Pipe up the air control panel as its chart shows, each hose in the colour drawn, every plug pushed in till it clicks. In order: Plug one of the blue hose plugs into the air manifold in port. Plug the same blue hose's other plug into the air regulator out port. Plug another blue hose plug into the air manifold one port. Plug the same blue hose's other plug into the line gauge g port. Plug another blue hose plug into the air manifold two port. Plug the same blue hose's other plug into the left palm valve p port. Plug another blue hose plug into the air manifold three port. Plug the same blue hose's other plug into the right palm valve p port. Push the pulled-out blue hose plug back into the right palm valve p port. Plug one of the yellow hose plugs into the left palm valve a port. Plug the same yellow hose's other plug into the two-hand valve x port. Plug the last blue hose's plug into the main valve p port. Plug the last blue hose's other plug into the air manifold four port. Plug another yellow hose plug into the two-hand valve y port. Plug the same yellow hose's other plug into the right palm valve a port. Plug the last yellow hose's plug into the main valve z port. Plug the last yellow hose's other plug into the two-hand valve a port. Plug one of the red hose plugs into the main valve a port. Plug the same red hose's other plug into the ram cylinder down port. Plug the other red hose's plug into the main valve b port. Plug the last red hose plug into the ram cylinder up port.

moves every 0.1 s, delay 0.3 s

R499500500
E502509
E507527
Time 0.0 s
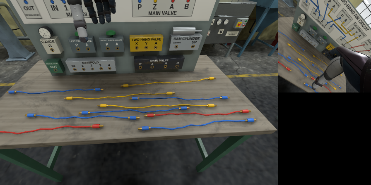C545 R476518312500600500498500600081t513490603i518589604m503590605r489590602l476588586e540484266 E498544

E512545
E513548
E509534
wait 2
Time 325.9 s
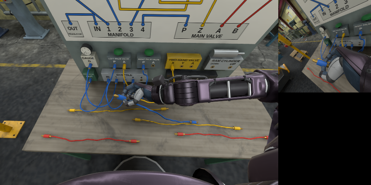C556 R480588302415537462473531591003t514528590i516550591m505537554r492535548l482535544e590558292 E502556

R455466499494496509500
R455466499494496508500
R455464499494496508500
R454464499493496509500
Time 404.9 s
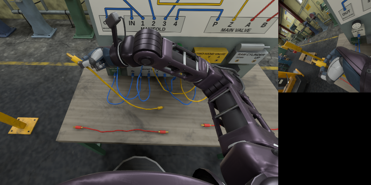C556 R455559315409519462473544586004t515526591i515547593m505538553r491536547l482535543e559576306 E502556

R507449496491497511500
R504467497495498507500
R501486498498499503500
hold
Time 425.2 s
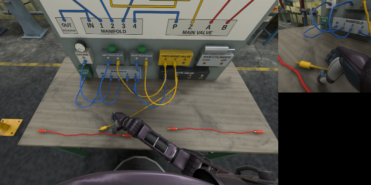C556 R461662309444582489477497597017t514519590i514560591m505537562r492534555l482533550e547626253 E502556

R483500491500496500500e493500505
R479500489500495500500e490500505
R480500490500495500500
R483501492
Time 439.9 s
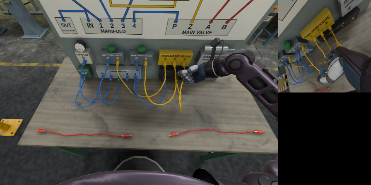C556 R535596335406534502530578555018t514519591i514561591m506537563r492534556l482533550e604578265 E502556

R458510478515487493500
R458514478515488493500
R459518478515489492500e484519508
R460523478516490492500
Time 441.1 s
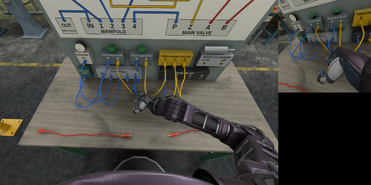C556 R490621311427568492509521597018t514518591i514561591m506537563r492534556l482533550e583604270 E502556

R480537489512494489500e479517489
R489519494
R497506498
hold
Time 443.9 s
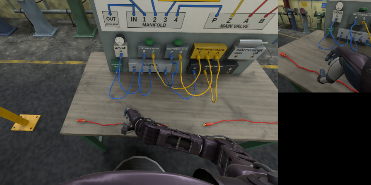C556 R479642305443582502500497600018t514518591i514561591m506537563r492534556l482533550e569616264 E502556

B482557500
B483553500
B485546501
B488539501
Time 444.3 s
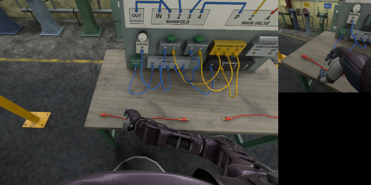C556 R479642305443582502500497600018t514518591i514561591m506537563r492534556l482533550e571616265 E502556

B490532500
B493523500
B496514500
B499505500
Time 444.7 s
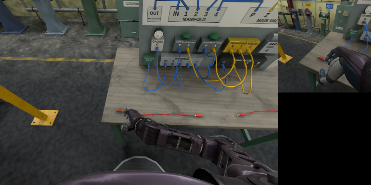C556 R479642305443582502500497600018t514518591i514561591m506537563r492534556l482533550e571616265 E502556

hold
hold
hold
hold
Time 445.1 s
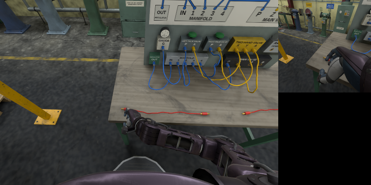C556 R479642305443582502500497600018t514518591i514561591m506537563r492534556l482533550e571616265 E502556

hold
hold
R501500502
R509502515500503500500
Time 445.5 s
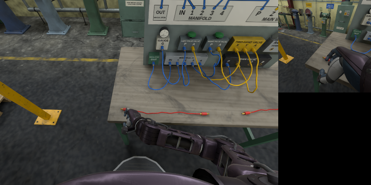C556 R479642305443582502500497600018t514518591i514561591m506537563r492534556l482533550e570616265 E502556

R518505529500505500500
R523506536500506500500
R524506538500506500500
R520508535500507500500e507491509
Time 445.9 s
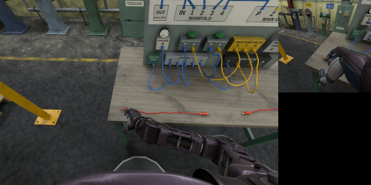C556 R480643307443582503501497600018t514518591i514561591m506537563r492534556l482533550e571615265 E502556

R514511531500506500500
R502516520500505500500
R491519510500504500500
R489515502
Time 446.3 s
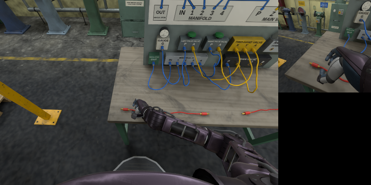C556 R489645322443582507509498600018t514518591i514561591m506537563r492534556l482533550e574611268 E502556

R494506500
hold
hold
hold
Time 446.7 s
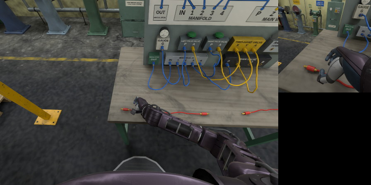C556 R488652327443582510515498599018t514518591i514561591m506537563r492534556l482533550e570613268 E502556

R488508501
R478515502
R475519502
R480518502
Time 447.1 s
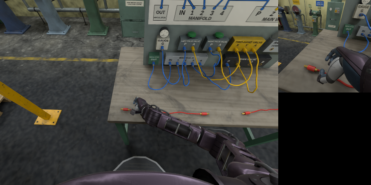C556 R488652327443582510515498599018t514518591i514561591m506537563r492534556l482533550e570614268 E502556

R488517501e486505500
R493514500e491503500
R497509500e496502500
hold
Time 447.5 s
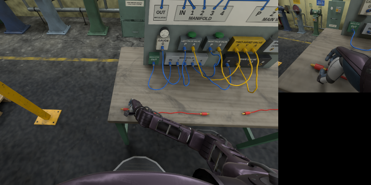C556 R481659328443582510515498599018t514518591i514561591m506537563r492534556l482533550e562617268 E502556

hold
Rt500505500i500495500
hold
Ri500495500
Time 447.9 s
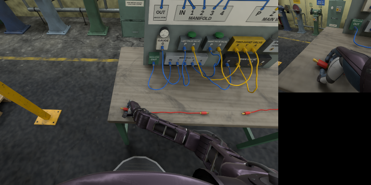C556 R479662329443582510515498599018t514518591i514561591m506537562r492534555l482532550e559618269 E502556

Rt500498500i501495500
Rt500497500
Ri501495501
Ri500496501
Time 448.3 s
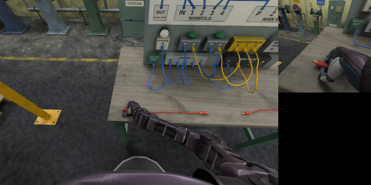C556 R479662329444582510515498599012t514522591i514556591m506537563r492534555l482532550e559618269 E502556

Ri500495500
Ri501494500
Ri501494500
Ri501495499
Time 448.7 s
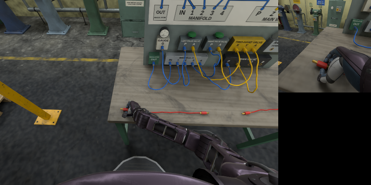C556 R479662329444582510515498599011t514520591i515550592m506537563r492534555l482532550e559618269 E502556

Rt501506498i501495496m500500499
Rt502517494i503487490m500500497r500500498l500501499
R499500500t503525488i505480483l500500498
Rt502521490i504482486m500500497r500500498
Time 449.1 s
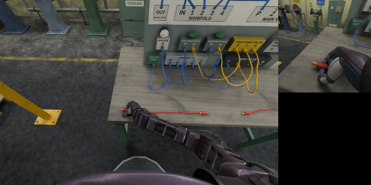C556 R479662329444582510515498599009t514519591i516545593m506537563r492534555l482532550e559618269 E502556

Rt501518491i504482488m500500497r500500498l501500498
Ri504482487r500500498
Ri504482488m500500497r500500498l501500498
Rt501512494i503485491r500500498l500500498
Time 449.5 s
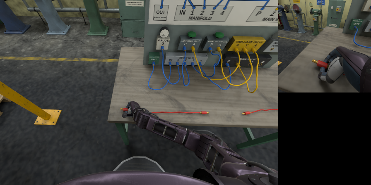C556 R479662329444582510515498599004t515524590i516545592m506537559r492534554l482533548e559618269 E502556

Rm500500498r500500498
R499497500i503485490m500500498r500500498l500500498
R499483500499500501500m500500498r500500498l500501498
R499467500498498503500
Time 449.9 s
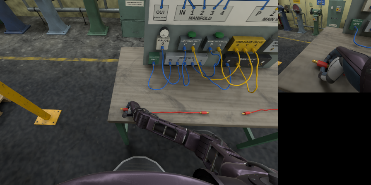C556 R479662329443582510515498599004t515525591i515546593m506537556r492534551l483533546e559618269 E502556

R499455499495496507500m500501498r500501498e518484516
R499452498492494510500t501515492i504482487l500501500e521479520
R499450497489493513500t501518491i504480485e522476521
R499450497488492514500t502520489i505478483r500501499l500501500
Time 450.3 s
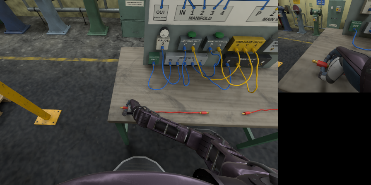C556 R479656329442581509514499599004t515525591i516546593m506537554r492534549l482534543e561617270 E502556

R499449497488491515500t503522487i506477480
R499449497489491515500t503524485i506476478
R498448497489491515500t504525484i507475477
R498448497488491514500
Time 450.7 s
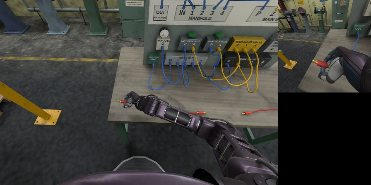C556 R478636327429571493505514599004t514525591i516546593m506538552r492535548l482535543e569608278 E502556

R498448497488491515500
R498448497488492515500e511475514
R498449496488492515500
R499449497488491515500t503523485i507474476
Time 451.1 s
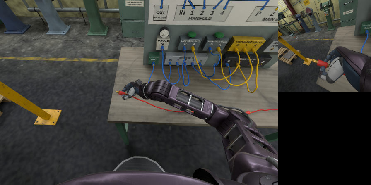C556 R478616325419553475489528595003t515526590i515546593m506538552r492536547l482535543e575599284 E502556

R499449497488491515500
R498449497488492515500
R497449496488492515500
R498449497489491515500
